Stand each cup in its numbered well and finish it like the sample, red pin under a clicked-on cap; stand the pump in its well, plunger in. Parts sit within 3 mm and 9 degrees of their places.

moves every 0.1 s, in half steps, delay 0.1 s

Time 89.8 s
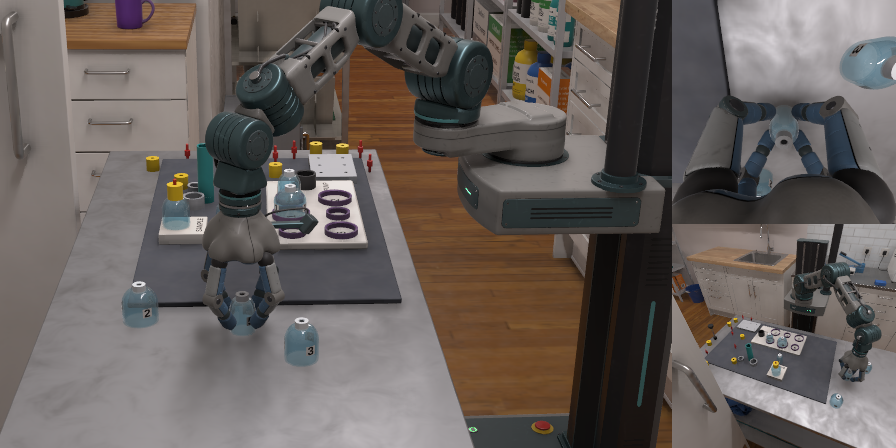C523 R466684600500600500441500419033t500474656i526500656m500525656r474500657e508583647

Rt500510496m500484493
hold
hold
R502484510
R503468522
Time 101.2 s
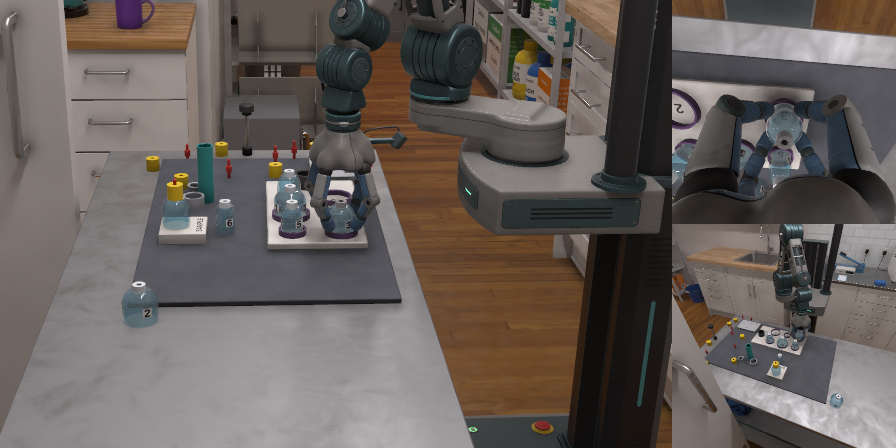C523 R502677679500600500441500419044t500469657i532500658m500532658r469500658e531553709

Rt500489500i511500500m500510500r489500500
Rt500492500i508500500m500508500r491500500
Rm500505500
Rr499500499
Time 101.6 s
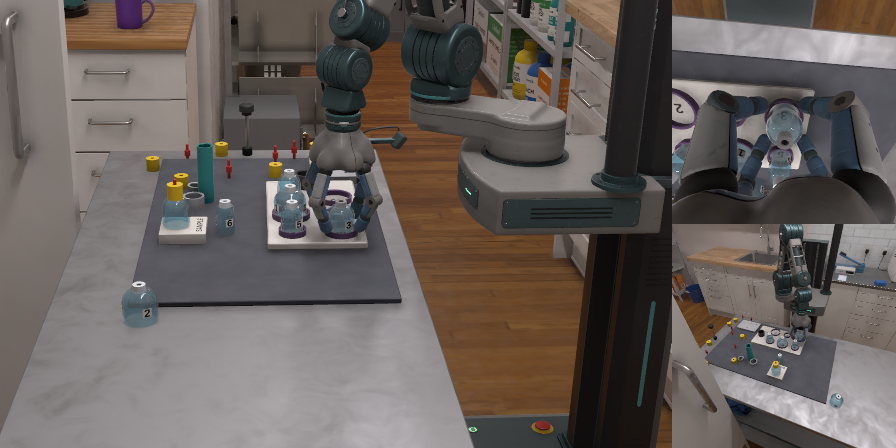C523 R502677678500600500441500419063t500459657i541500658m500541658r459500658e530553710

R500488500
R500468500
R498448500
R492434502
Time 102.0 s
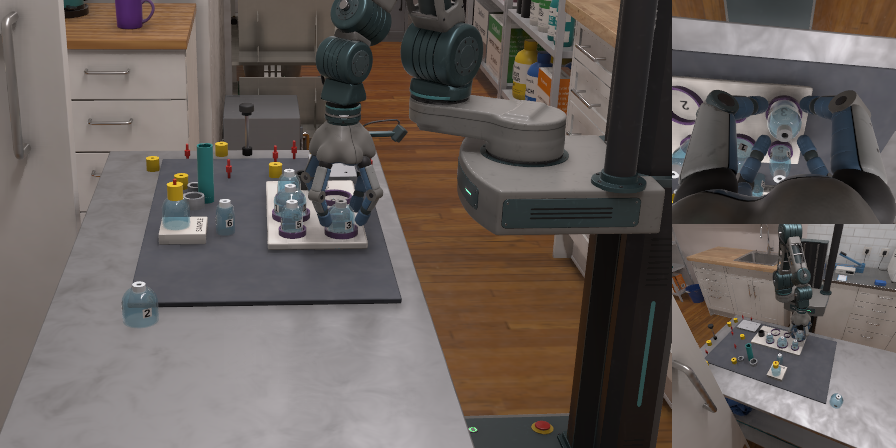C523 R502671678500600500441499419063t500459657i541500658m500541658r459500657e534552714

R470438504
R435452510
R405472514t500501500i496500499m500497499r502500500e465512497
R389490518t500505499i490500497m500490498r508500498
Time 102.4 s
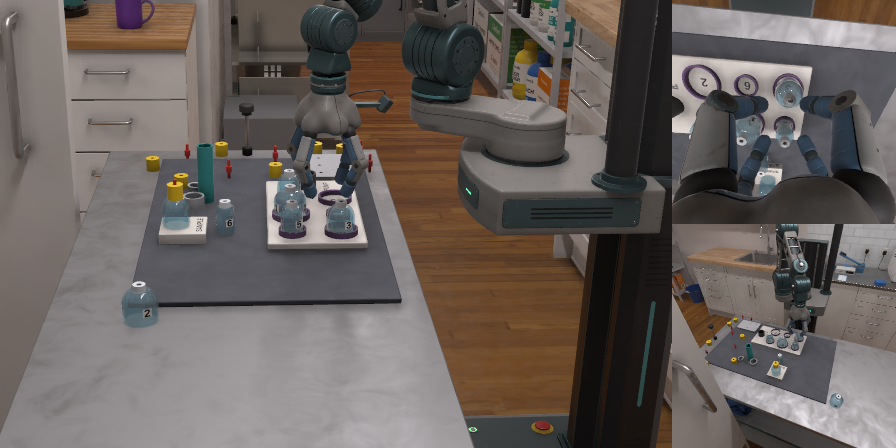C523 R490661680500600500441500419063t500459657i541500658m500541657r460500657e534552717

R386500520t500502500i496500499m500496499r503500500
R385506516t500506499i491500498m500491498r509500498
R385510516t500501500i499500500m500499500r501500500
R387516518t500499500i503500501m500503501r497500501
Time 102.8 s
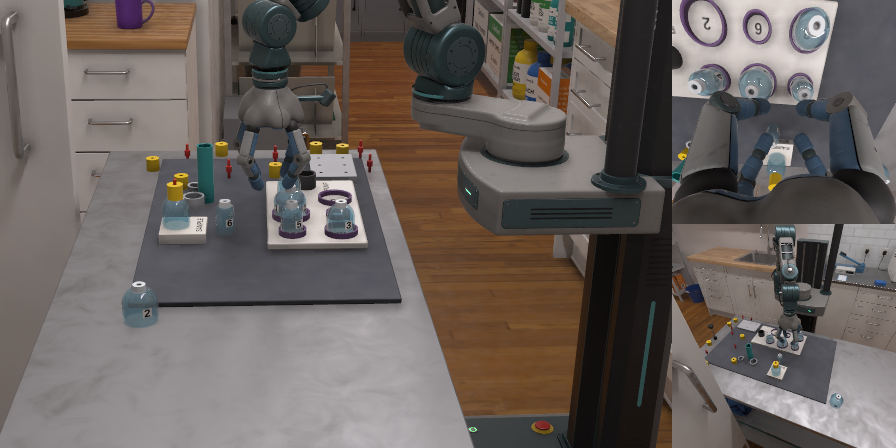C523 R466661684501600500441500419049t500464656i532500656m500533656r467500656e519557713

R407524514t500498501
R437534509
R466530503
R488516501
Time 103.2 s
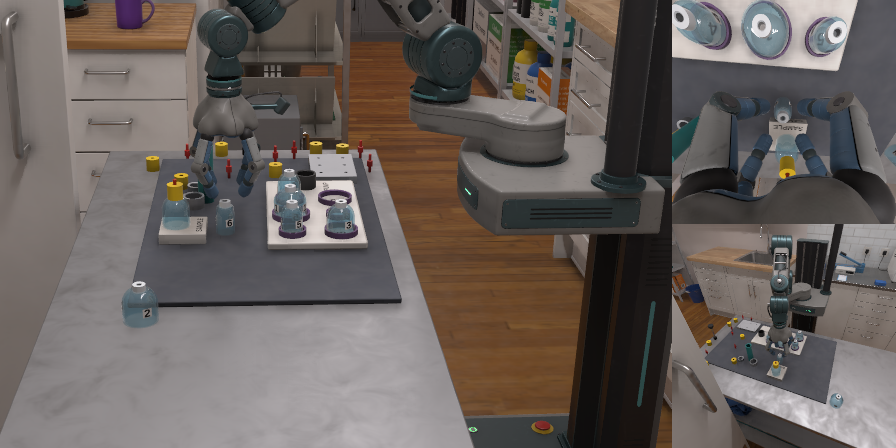C523 R451667686501600500441500419056t500462657i537500657m500537657r462500657e508564710

R498504498
hold
hold
R500526502t500512500i489500500m500489500r511500500
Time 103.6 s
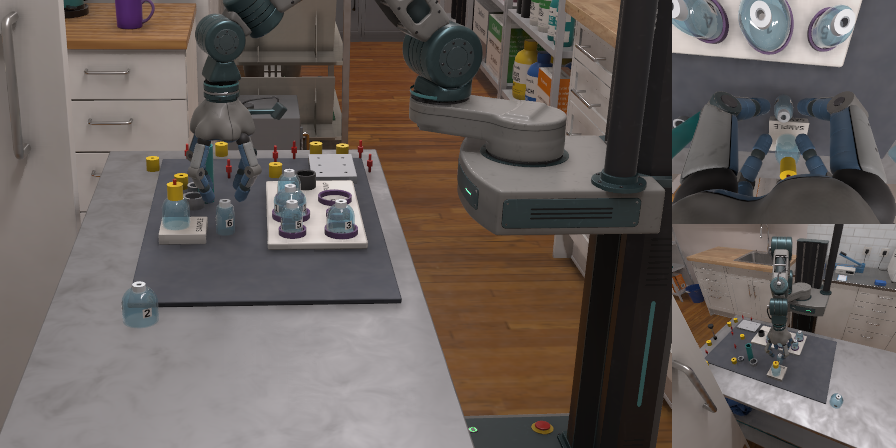C523 R451668686500600500441500419056t500462657i537500657m500537657r462500657e507564710

R502552502r512500500
R502558502t500512500i489500500m500489500r512500500
R500544500i489500500m500489500r512500500
R500524500t500505500i496500500m500496500r505500500
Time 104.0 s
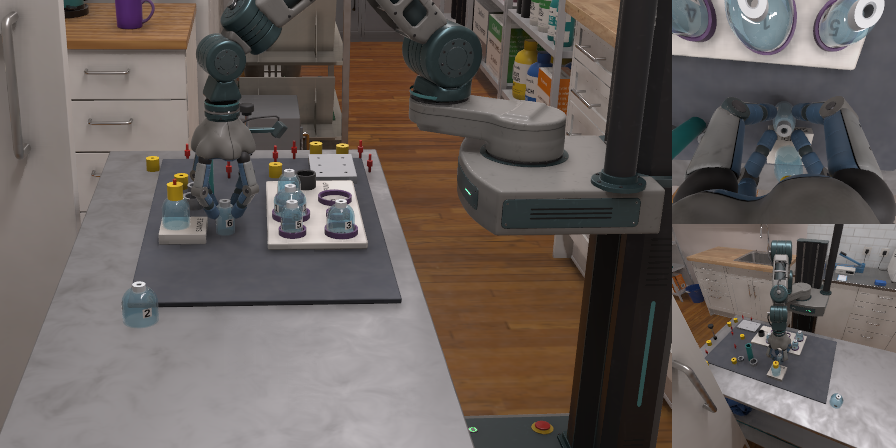C523 R451678687500600500441500419031t500476658i525500657m500525657r475500658e503568708

R500508500t500505500i496500500m500495500r505500500
Rt500504498i496500498m500496498r504500498
Rt500508496i489500495m500489495r512500494
Rt500512494i482500491m500482491r518500491
Rt500512494m500482491r518500491
hold
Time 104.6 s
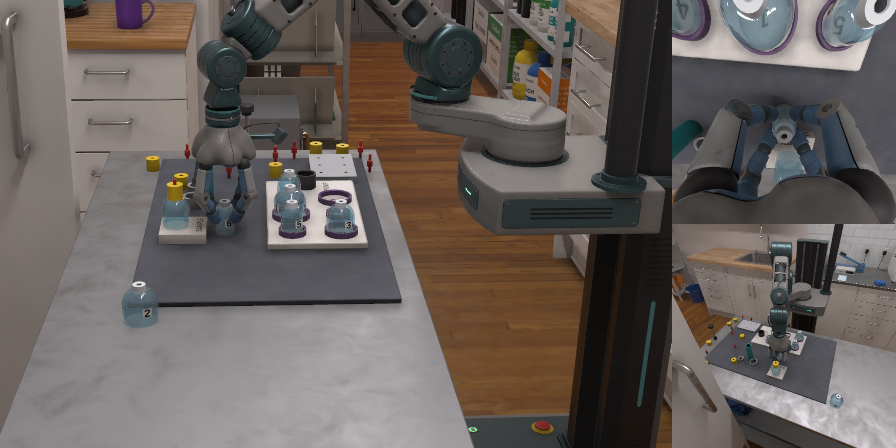C523 R451679687500600500441500419026t500478657i523500657m500523657r478500657e503568708

R500492500
R502474500
R509448502
R519424504
R535416509
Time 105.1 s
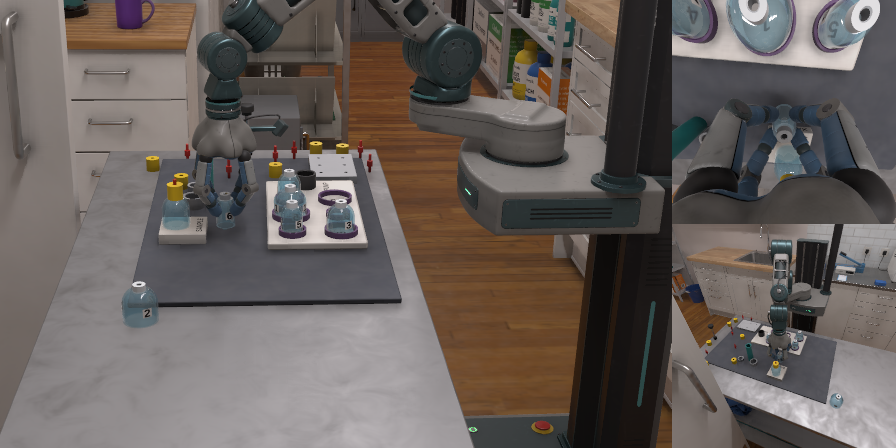C523 R452671687500600500441500419026t500478657i523500657m500523657r478500657e508563711

R556422513
R575438517
R590458522
R599476524e579472546
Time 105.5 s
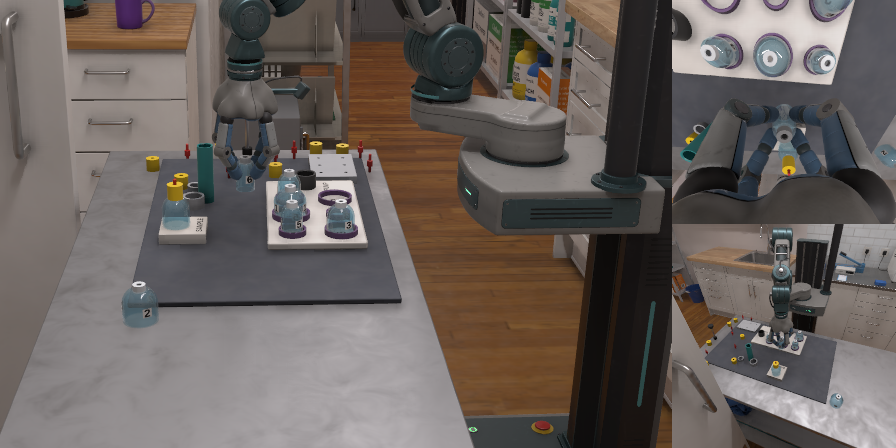C523 R465657690499600500441499419026t500478657i523500657m500523657r478500657e524554718

R603490523
R603502523
R601516521
R590536520
